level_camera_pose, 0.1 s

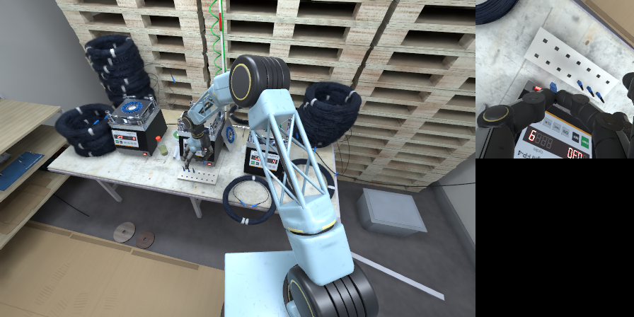R -197 815 697, -1 100 1, -95 -1 -32, 0, tips 0 -12 175, 30 95 176, 0 10 178, -30 95 176. Base. Head -2 50. Camera 989, 0 76 65, 100 0 0
R451704424499600501405499468000t500500500i500500500m500500500r500500500 B500500500 E500500

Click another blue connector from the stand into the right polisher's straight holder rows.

R461693423497600503405498468000t500510495m500483492
